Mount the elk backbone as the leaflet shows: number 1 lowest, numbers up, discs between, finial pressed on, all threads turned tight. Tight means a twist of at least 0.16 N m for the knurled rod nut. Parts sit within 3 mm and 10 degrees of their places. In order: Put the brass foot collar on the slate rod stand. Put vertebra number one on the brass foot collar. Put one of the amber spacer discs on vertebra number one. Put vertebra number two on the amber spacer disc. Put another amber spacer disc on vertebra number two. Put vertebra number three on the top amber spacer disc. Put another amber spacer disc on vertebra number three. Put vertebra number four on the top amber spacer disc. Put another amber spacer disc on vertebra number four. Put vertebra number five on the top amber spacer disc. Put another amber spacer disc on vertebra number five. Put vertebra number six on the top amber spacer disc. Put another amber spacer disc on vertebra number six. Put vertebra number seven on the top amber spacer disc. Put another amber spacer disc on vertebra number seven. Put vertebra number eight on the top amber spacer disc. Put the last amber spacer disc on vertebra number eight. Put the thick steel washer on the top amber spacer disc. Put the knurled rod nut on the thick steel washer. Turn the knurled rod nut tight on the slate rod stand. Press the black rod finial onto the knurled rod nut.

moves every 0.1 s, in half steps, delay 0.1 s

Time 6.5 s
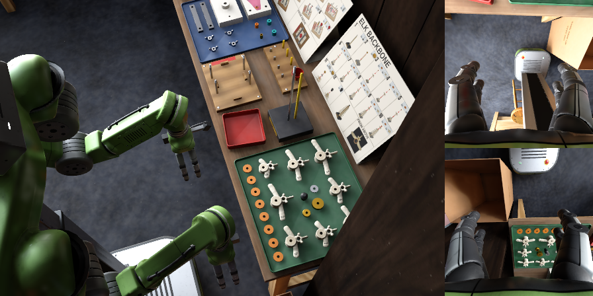C561 R480788324500600500472500596126t518426647i518574647m482574647r482426647e416753292 L453787402500600500528500404126t518574647i518426647m482426647r482574647e382750386

R499500499 L499500499
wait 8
R500498500
R511492501502500493500t500506500i500494500m500494500r500506500
R527484503505500485500t500512500i500489500m500489500r500511500
R542476502507500475500i500489500m500489500r500511500
R555470502509500468500t500509499i500489499m500489499r500511499
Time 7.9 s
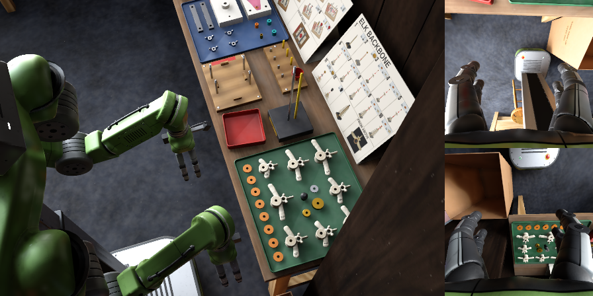C561 R485785325508600502472500596115t518435647i518566647m482566647r482434647e418756293 L453787402500600500528500404126t518574647i518426647m482426647r482574647e382750386

R562466503510500467500t500506500i500489500m500489500r500511500e514532506
R565464504511500464500t500506500i500489500m500489500r500511500
R563464505511500464500t500506500i500488500m500488500r500512500
R562466503511500464500t500506500i500489499m500489499r500511499
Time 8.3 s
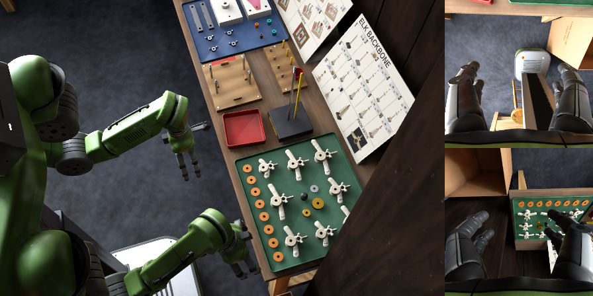C561 R499778326533594510472500596094t518443647i518553647m482553647r482447647e422764295 L453788402500600500528500404126t518574647i518426647m482426647r482574647e382751386

R564466502511500464500t500507500i500489494m500489494r500511494
R565466504511500464500t500508500i500488489m500488489r500512489
R565466504511500464500t500509499i500487485m500487485r500513485
R562468503512500462500t500509495i500493491m500493491r500507491
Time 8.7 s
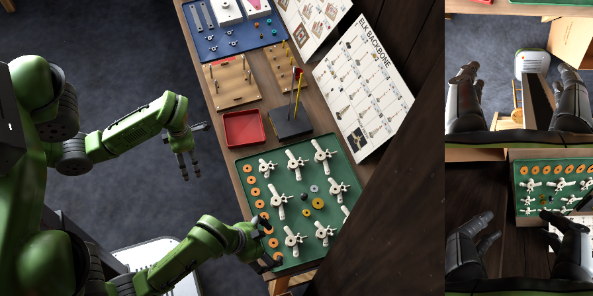C561 R513771327553583516472500596073t518451647i518540642m482540642r482460642e425769296 L453787402500600500528500404126t518574647i518426647m482426647r482574647e382751386

R562468503511500461500t500509492i500497494m500497494r500503494
R562466503509502462500t500509488i500498498m500498498r500502498 L497498500
R563466505511500464500t500511490i500498499m500498499r500502499
R565470504511500464500t500513497i500488495m500488495r500512495
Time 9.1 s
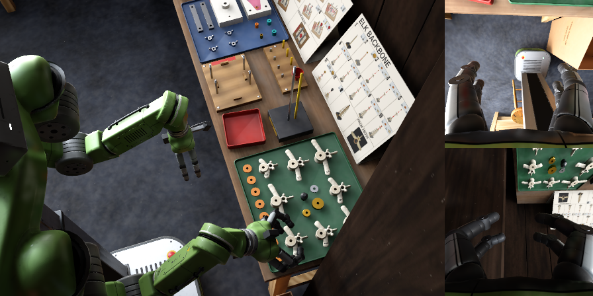C561 R530762328576562522472500596051t518464637i518531631m482531631r482469631e427775296 L453787402500600500528500404126t518574647i518426647m482426647r482574647e382751386

R561470502511500464500t500499500i500500499m500500499r500500499
R554472503510500467500t500499497
R541480501507500475500t500498496
R527486500505500482500t500501496i500503501m500503501r500497501
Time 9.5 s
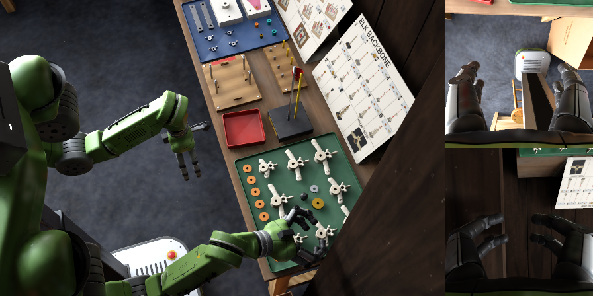C561 R543756329588540526472500596044t518468633i518529630m482529630r482471630e429777296 L453787402500600500528500404126t518574647i518426647m482426647r482574647e382751386

R511494501
Rr500497503
Rr500496504
Rr500496504
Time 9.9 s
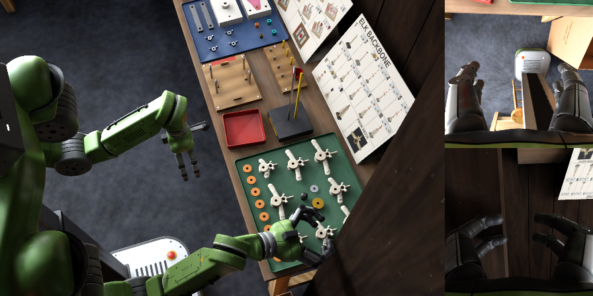C561 R545754329590534526473499596045t518469630i518531630m482531630r482472628e429778296 L453787402500600500528500404126t518574647i518426647m482426647r482574647e382750386

Rr500495504
Rr500495504 B499505500
Rr500494505 B498514500
Rr500494505 B497525500
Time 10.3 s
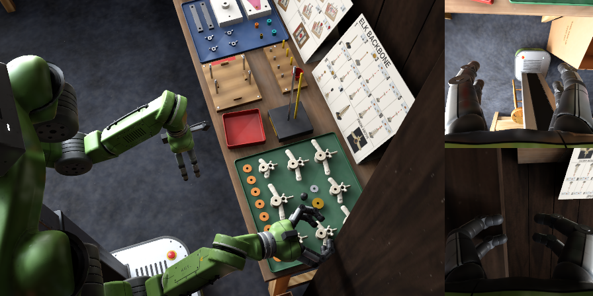C561 R545754329591533526473499596045t518469630i518531630m482531630r482471629e427778298 L452787402500600500528500404126t518574647i518426647m482426647r482574647e381750388

B496534500
Rr500501500 B494542500
Rr500503497 B493549500
Rr500504497 B492555500
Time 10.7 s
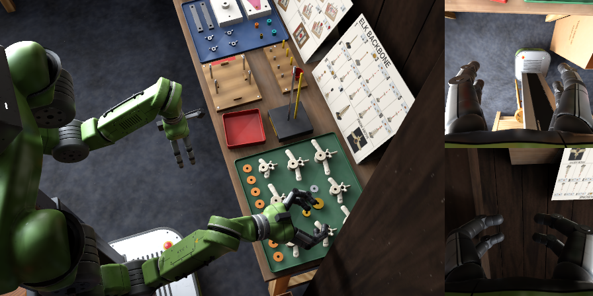C561 R541755342590534526472500596045t518469630i518531630m482531630r482466634e423777309 L448787415500600500528500404126t518574647i518426647m482426647r482574647e376751399

B492558500
B492559500
L500500500 B492559501
B492558501
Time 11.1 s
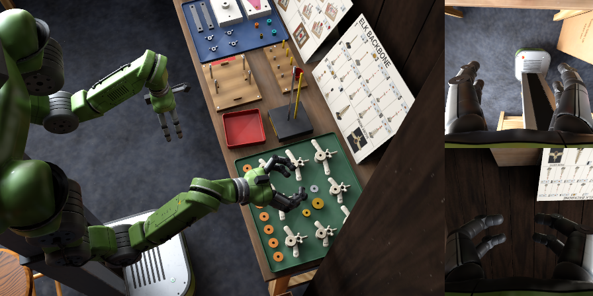C561 R530754366590534526472500596045t518469630i518531630m482531630r482469631e413777332 L437787439500600500528500404126t518574647i518426647m482426647r482574647e366750422

B493555500
R499498499 B493550500
B494542500
B495534500
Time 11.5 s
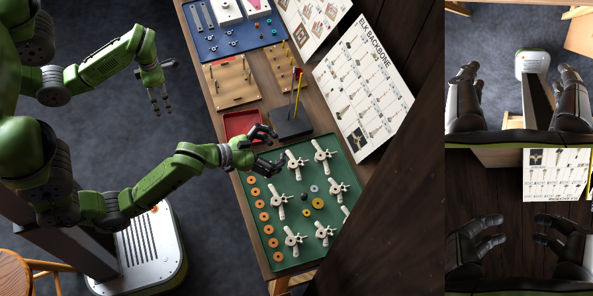C561 R520754389590534526472500596045t518469630i518531630m482531630r482469631e403777355 L427788462500600500528500404126t518574647i518426647m482426647r482574647e356751445

B497525500
B498515500
B499506500
hold
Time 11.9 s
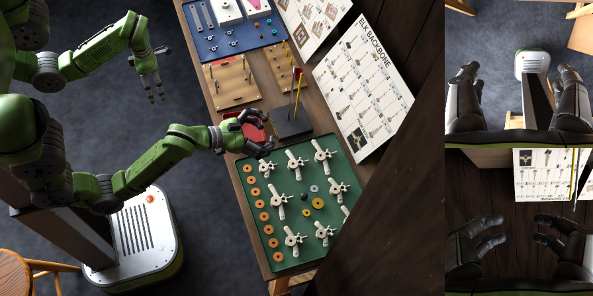C561 R515754400590534526472500596045t518469630i518531630m482531630r482469631e398777366 L422788473500600500528500404126t518574647i518426647m482426647r482574647e351751456

hold
hold
hold
hold
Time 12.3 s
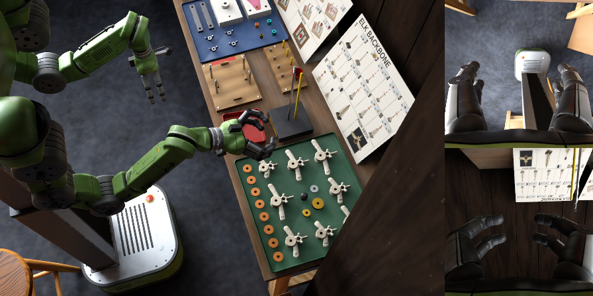C561 R516755399590535526472500596045t518469630i518531630m482531630r482469631e398777366 L422787472500600500528500404126t518574647i518426647m482426647r482574647e351751456

hold
R503496495499502499500
R512490481495506494500
R524482467491512487500
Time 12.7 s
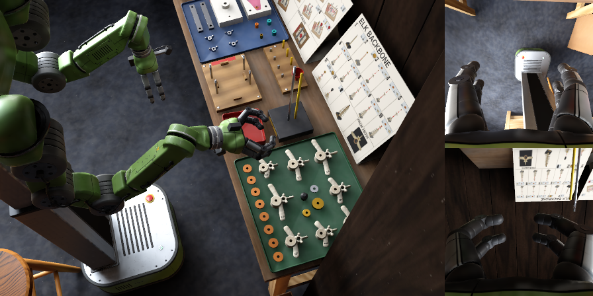C561 R516754399591534525473501596045t518469630i518531630m482531630r482469631e399777366 L422787472500600500528500404126t518574647i518426647m482426647r482574647e351751456

R535470455485520481500
R541456444480524475500
R545442436473528470500
R545426430467530463500
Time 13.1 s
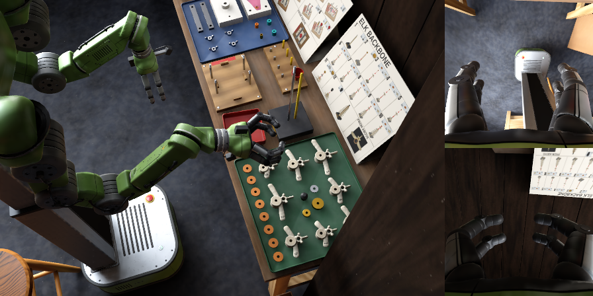C561 R524748389597524511486514598045t518469630i518531630m482531630r482470631e402777367 L422787472500600500528500404126t518574647i518426647m482426647r482574647e351751456

R543410432460530458500
R536394441453530453500
R528382459445528450500
R519378483435522451500
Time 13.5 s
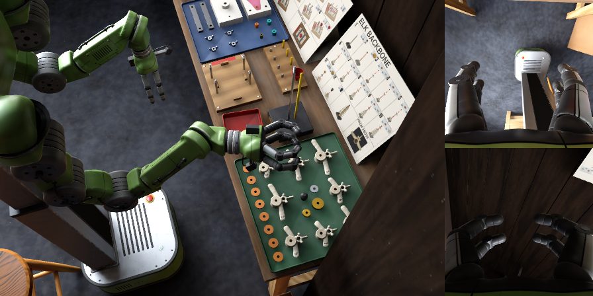C561 R534725373598488485519546587045t518469630i518531630m482531630r482470631e412775369 L422787472500600500528500404126t518574647i518426647m482426647r482574647e351751456

R515380514426516453500
R513392545419510457500
R519414575411504464500
R526446598405500475500
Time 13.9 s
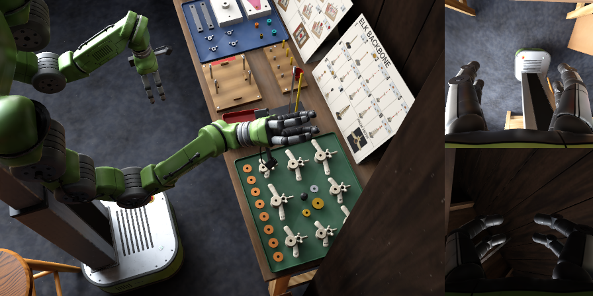C561 R538702377588453490544572554045t518469630i518531630m482531630r482470631e419773369 L422787472500600500528500404126t518574647i518426647m482426647r482574647e351751456

R534482610400496485500
R541518611398492497500
R549552606393492510500e516390497
R554584594387494521500
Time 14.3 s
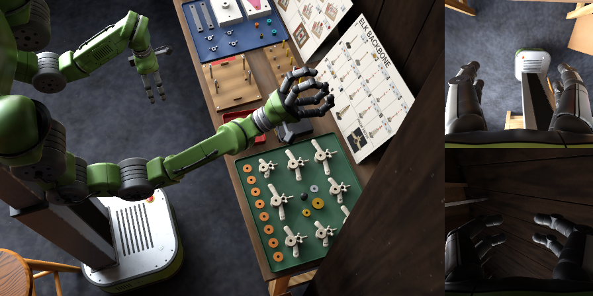C561 R546696399582449525553585500045t518469630i518531630m482531630r482470631e423756369 L422787472500600500528500404126t518574647i518426647m482426647r482574647e351751456

R564612566385498533500
R556608520403504539500
R539590484419510538500
R525574456426516537500
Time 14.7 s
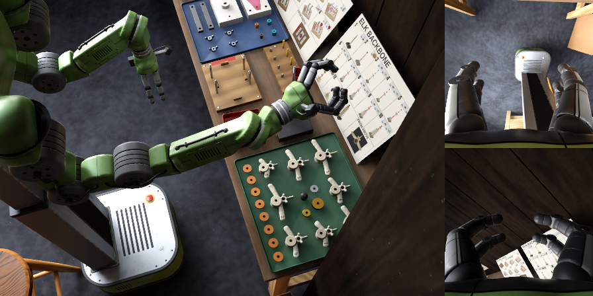C561 R558717413587495549538570439045t518469630i518531630m482531630r482470631e429735369 L422788472500600500528500404126t518574647i518426647m482426647r482574647e351751456

R513558437433522536500
R504542424441524534500
R498528416447526531500
R492516416455526527500
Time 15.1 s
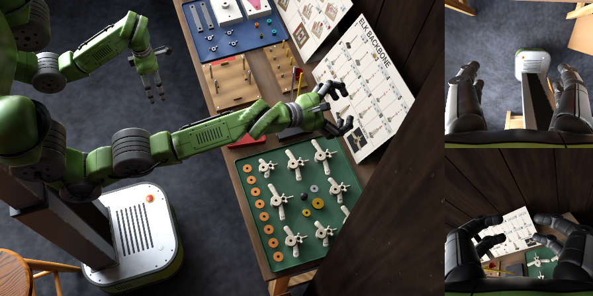C561 R562733397588542524510533406045t518469630i518531630m482531630r482470631e433720370 L422787472500600500528500404126t518574647i518426647m482426647r482574647e351751456

R486506424461526522500
R484498434468522518500
R485494447475518514500
R487494461482514510500
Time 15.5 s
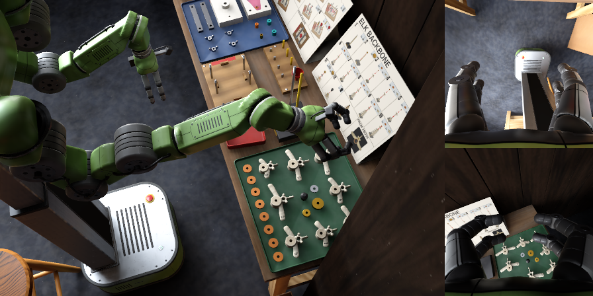C561 R560735382582557499492509401045t518469630i518531630m482531630r482470631e434718370 L422787472500600500528500404126t518574647i518426647m482426647r482574647e351751456

R488496478490510507500
R493496490
hold
hold
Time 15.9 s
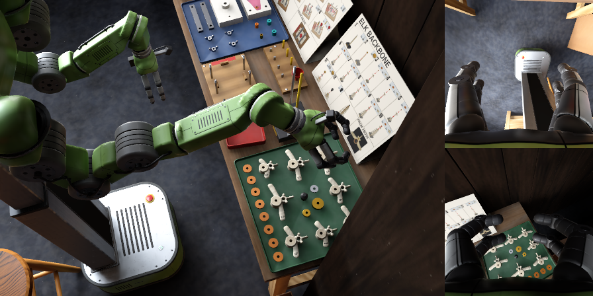C561 R558734376579560488485500401045t518469630i518531630m482531630r482470631e435716371 L422787472500600500528500404126t518574647i518426647m482426647r482574647e351751456

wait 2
R496498501
hold
R496496501
hold
R497498500
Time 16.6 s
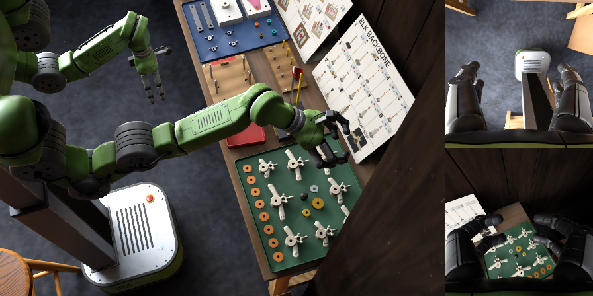C561 R558734376579560488485500401045t518469630i518531630m482531630r482470631e435716371 L422787472500600500528500404126t518574647i518426647m482426647r482574647e351751456

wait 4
R497500500 L497500500
R497504500 L497504500
R497512500e503518500 L497512500e503514500
R497520500e503528500 L497520500e503522500
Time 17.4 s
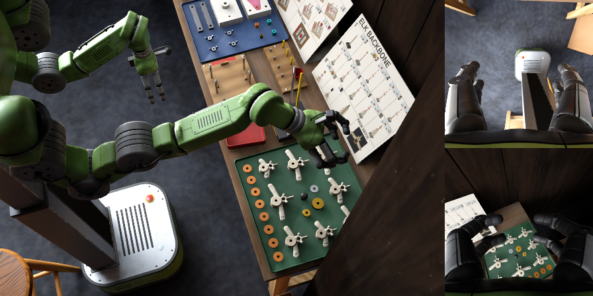C561 R558735376579560488485500401045t518469630i518531630m482531630r482470631e435717371 L422788472500600500528500404126t518574647i518426647m482426647r482574647e351751456

R497526500e503532500 L499528499e503528500
R497530500e501534501 L500534500e503534500
R497540500e500540500 L499542501e503542500
R497546500e500544500 L497548500e500548500
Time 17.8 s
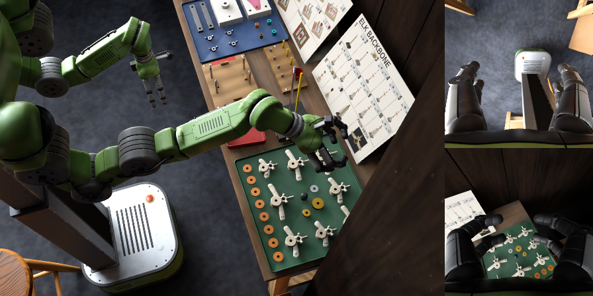C561 R558742376579560488485500401045t518469630i518531630m482531630r482470631e435726371 L422795472500600500528500404126t518574647i518426647m482426647r482574647e351760456

R497550500e500548500 L497552500e500552500
R497548500e501548501 L497548500e500550500
R497544500e501546501 L497544500e501546501
R497544500e501544501 L497546500e501546501
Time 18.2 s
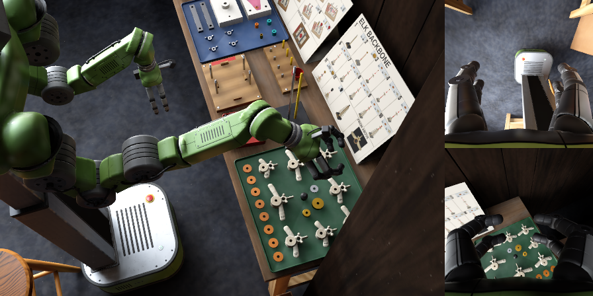C561 R558752376579560488485500401045t518469630i518531630m482531630r482470631e435734371 L422805472500600500528500404126t518574647i518426647m482426647r482574647e351768455

R497542500e503544500 L499544499e503544500
R499540499e503544500 L499542499e503542500
R499540499e503542500 L497542500e501542501
R497538500e501540501 L497540500e503542500
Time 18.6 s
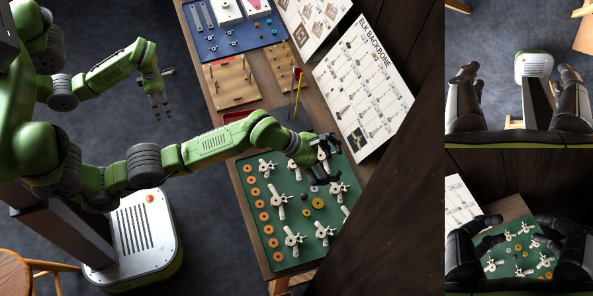C561 R558762376579560488485500401045t518469630i518531630m482531630r482470631e435744371 L422815472500600500528500404126t518574647i518426647m482426647r482574647e351778456

R497540500e501542501 L497540500e503542500
R497542500e501544501 L499544501e503544500
R497540500e501542501 L499542501e503542500
R497538500e501540501 L497538500e501540501
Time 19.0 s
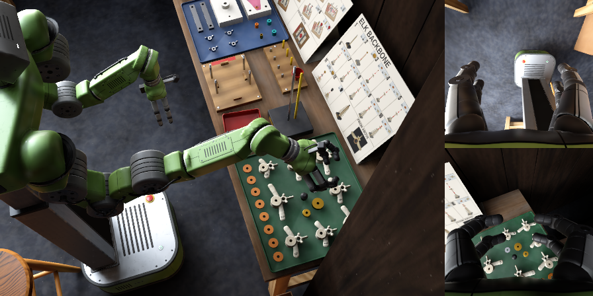C561 R558773376579560488485500401045t518469630i518531630m482531630r482470631e435755371 L422826472500600500528500404126t518574647i518426647m482426647r482574647e351790456

R497540500e501540501 L499540499e500540500
R497540500e501540501 L499540499e501540501
R497536500e503540500 L497538500e503540500
R497538500e503542500 L497540500e501542501
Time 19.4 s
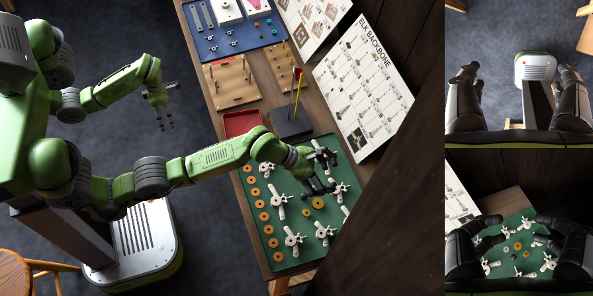C561 R558780376579560488485500401045t518469630i518531630m482531630r482470631e435762371 L422834472500600500528500404126t518574647i518426647m482426647r482574647e351796456

R497538500e503540500 L497540500e503540500
R497536500e503538500 L497536500e503538500
R499538499e501538501 L500538500e503538500
R499538499e503538500 L500538500e503538500
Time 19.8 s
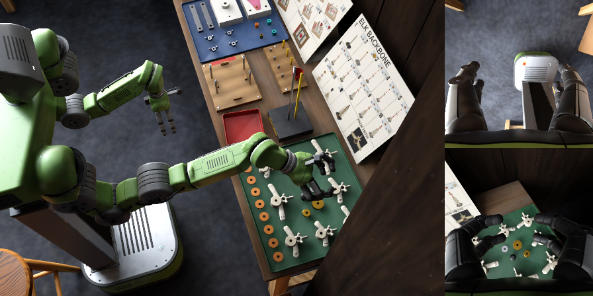C561 R558790376579560488485500401045t518469630i518531630m482531630r482470631e435773371 L422843472500600500528500404126t518574647i518426647m482426647r482574647e351807456

R497536500e501538501 L497536500e500538500
R497536500e501538501 L497536500e500538500
R497536500e501538501 L497538500e501538501
R497534500e501536501 L499536499e503538500
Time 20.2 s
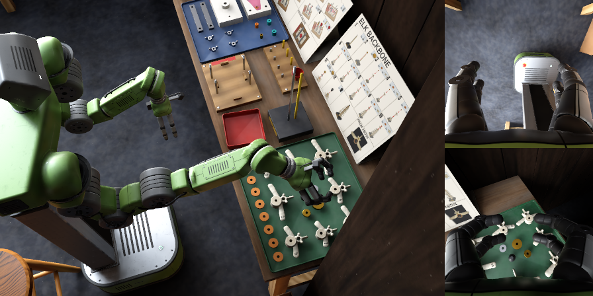C561 R558798376579560488485500401045t518469630i518531630m482531630r482470631e435780371 L422851472500600500528500404126t518574647i518426647m482426647r482574647e351814455

R499536501e501536501 L500536500e503538500
R499536501e501536501 L499536501e501536501
R497534500e503536500 L497536500e500536500
R499532499e503536500 L497534500e500536500
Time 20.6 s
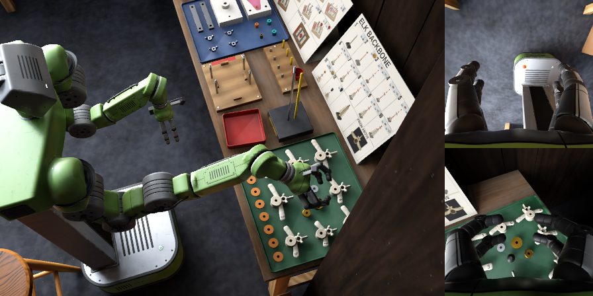C561 R558807376579560488485500401045t518469630i518531630m482531630r482470631e435790371 L422860472500600500528500404126t518574647i518426647m482426647r482574647e351824456

R499534499e503536500 L499534499e503536500
R497532500e501534501 L500532500e503534500
R497524500e503530500 L499526501e503528500
R497514500e504524502 L497516500e503522500
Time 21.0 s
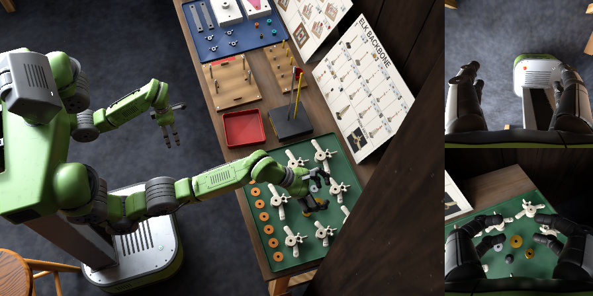C561 R558814376579560488485500401045t518469630i518531630m482531630r482470631e435797371 L422867472500600500528500404126t518574647i518426647m482426647r482574647e351831456

R497508500e504514502 L499508499e503512500
Re501502501 Le500502500
Re503500500 Le503500500
L497502500
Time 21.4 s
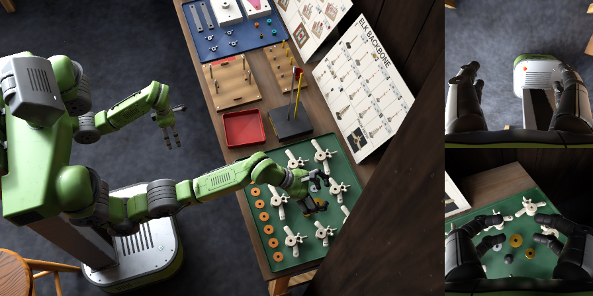C561 R558816376579560488485500401045t518469630i518531630m482531630r482470631e435799371 L422869472500600500528500404126t518574647i518426647m482426647r482574647e351832456

hold
hold
R503518503e505514503
R508538506
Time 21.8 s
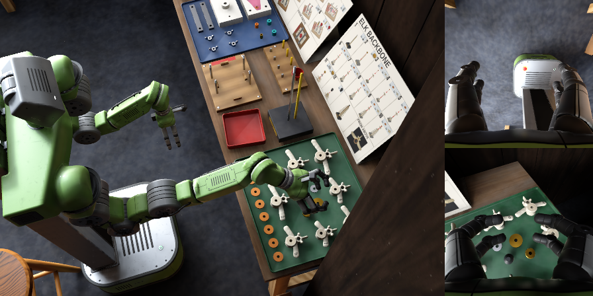C561 R558816376579560488485500401045t518469630i518531630m482531630r482470631e435799371 L422869472500600500528500404126t518574647i518426647m482426647r482574647e351833456

R511556509
R512564511
R507564507
R500554503
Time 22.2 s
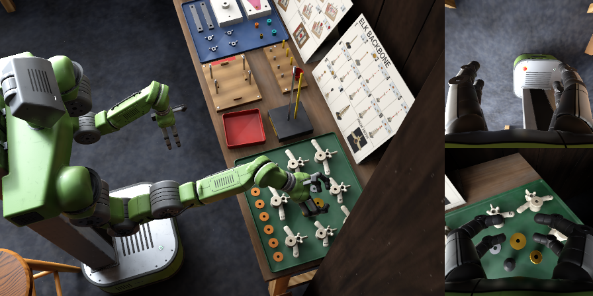C561 R561827378579561488485500401045t518469630i518531630m482531630r482470631e437804372 L422869472500600500528500404126t518574647i518426647m482426647r482574647e351833456

R497538500
R497526500
R499518499
R500516500
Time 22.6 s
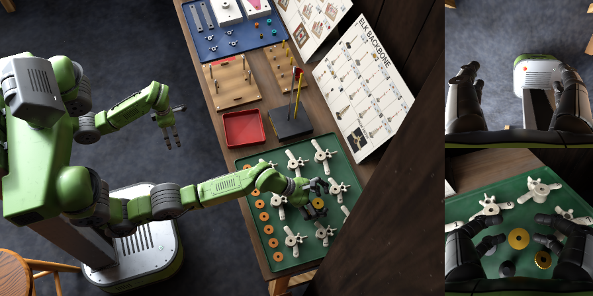C561 R561837378579560488485500401045t518469630i518531630m482531630r482470631e436809372 L422869472500600500528500404126t518574647i518426647m482426647r482574647e351833456

R497510500
R497508500
hold
hold
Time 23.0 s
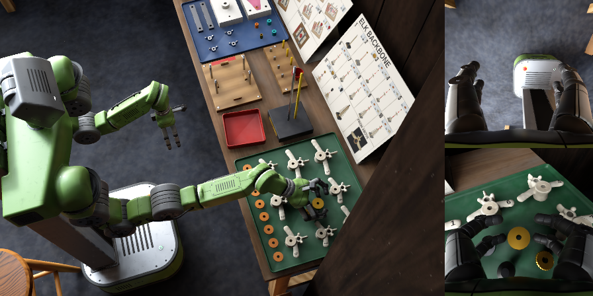C561 R561838378579560488485500401045t518469630i518531630m482531630r482470630e436809372 L422869472500600500528500404126t518574647i518426647m482426647r482574647e351833456

R497500500t500507500i500495500m500495500r500505500
R497492500
R497490500i500495500m500495500e503502500
Ri500495500m500495500r500505500e503504500
Rt500501500i500495500m500495500r500500501
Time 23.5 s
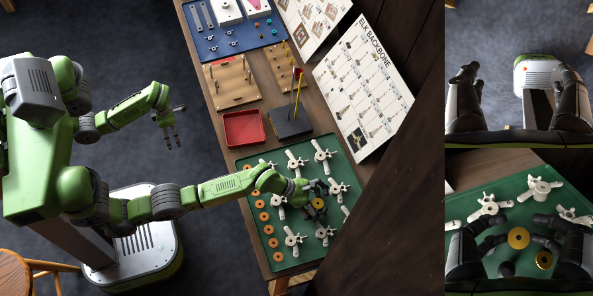C561 R561837378579560488485500401034t518476630i518526630m482527630r482474630e436809372 L422869472500600500528500404126t518574647i518426647m482426647r482574647e351833456

Rt500501500r500499500
Rt500502500m500501500r500499500
R500498500t500499499i500498499m500497498r500505498
Rt500501499i500496498m500494497r500509497
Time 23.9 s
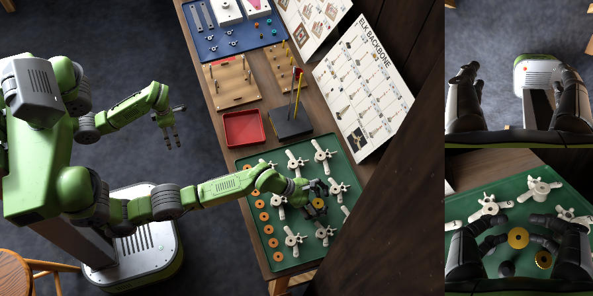C561 R561837378579560488485500401028t518478630i518522630m482525631r482473631e436809372 L422869472500600500528500404126t518574647i518426647m482426647r482574647e351833456

Rt500502498i500493497m500491496r500511496
hold
R497494500
R497478500m500492497e504502502 Le501498501
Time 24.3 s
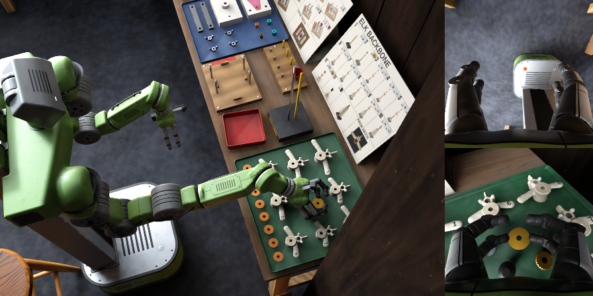C561 R561837378579560488485500401021t518479629i518516628m482524630r482476630e436809372 L422869472500600500528500404126t518574647i518426647m482426647r482574647e351833456

R497458500
R495434507
R492416515500496500500t500499502i500507503m500497501r500503500
R485408532500492500500
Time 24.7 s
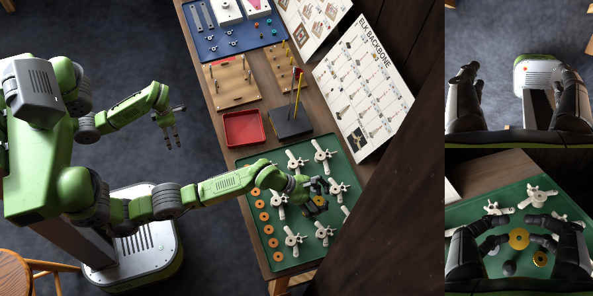C561 R561829379579560488485500401019t518480628i518515627m482524630r482476630e437807372 L422869472500600500528500404126t518574647i518426647m482426647r482574647e351833456

R480410547500488500500t500499502r500504501
R477410555500488500500m500495499r500505500
R477410558500486500500
R477412555500486500500m500494498r500506498
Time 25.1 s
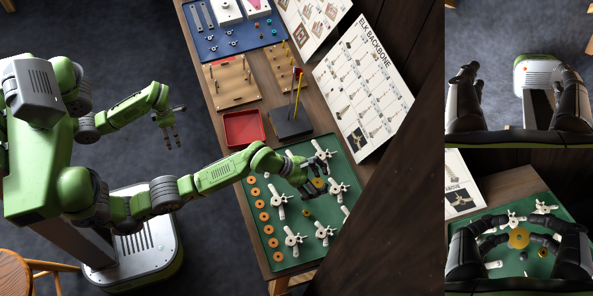C561 R557809388580560494492500400027t518478630i518521630m482525632r482476632e437799375 L422869472500600500528500404126t518574647i518426647m482426647r482574647e351833456

R477412555500486500500m500493498
R477410555501486501500r500507497
R477412555501488501500m500492497
R477412555500488500500r500508496
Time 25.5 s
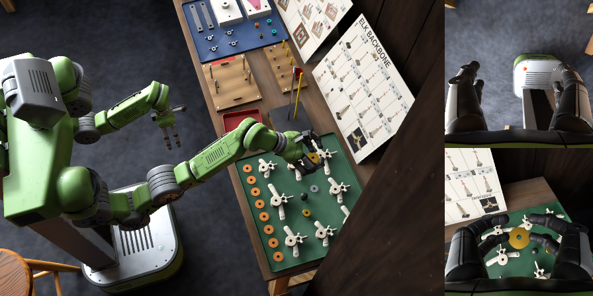C561 R553790401580560502503500400027t518478631i518522630m482524632r482476632e438789379 L422869472500600500528500404126t518574647i518426647m482426647r482574647e351833456

R476412554500486500500
R476410554500486500500m500491496r500508496
R476412554500486500500r500509496
R476412557500486500500m500490495
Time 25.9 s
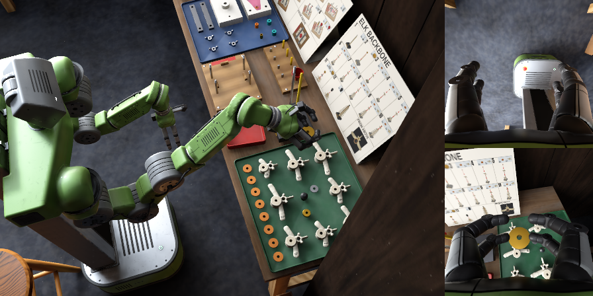C561 R548769415579560511514500401027t518478631i518522630m482524632r482476631e439774385 L422869472500600500528500404126t518574647i518426647m482426647r482574647e351833456

R476414557500486500500
R474418561500486500500m500490495r500510496e543484545
R471426566500486500500m500489495e540488550
R469446579501490499500
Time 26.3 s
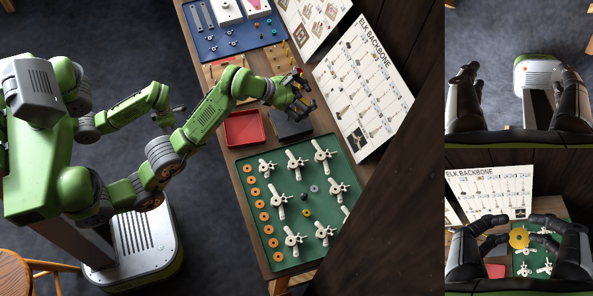C561 R543753427578560518523499403027t518478631i518522630m482524631r482476631e444767391 L422869472500600500528500404126t518574647i518426647m482426647r482574647e351833456

R464462589r500511495
R461484591m500488495
R461494588r500512495e484490552
R471508569r500512495e492510545
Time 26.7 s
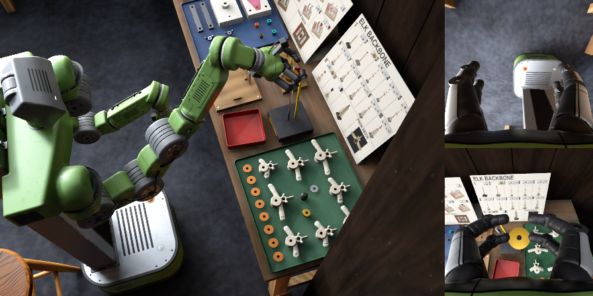C561 R536744446577560521527500404027t518478631i518522630m482524631r482476631e442760401 L422869472500600500528500404126t518574647i518426647m482426647r482574647e351832456

R480518547m500487495e495518531
R490526522e498524515
R494524505m500487494r500513494
R497514497m500486494
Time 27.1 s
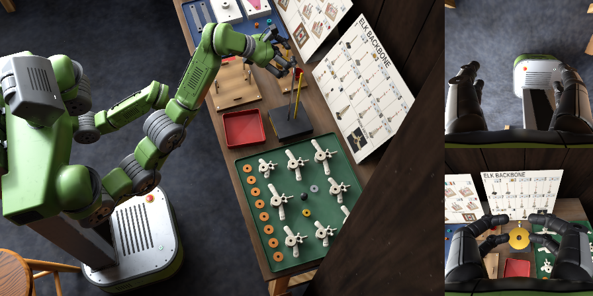C561 R532749458577560521527500404027t518478631i518522630m482524631r482476631e440765408 L422869472500600500528500404126t518574647i518426647m482426647r482574647e351832456

R497504497 L499498499
R497500497r500514494
Rm500485494
hold
